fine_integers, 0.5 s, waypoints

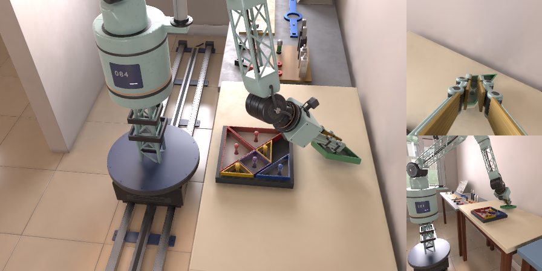R 443 798 80, -31 69 -65, 91 41 0, 14. Camera 1414 556 1015, -71 -14 -69, -16 99 -4
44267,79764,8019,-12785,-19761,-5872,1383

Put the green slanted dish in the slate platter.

43922,76133,12905,-15767,-17955,-7267,0
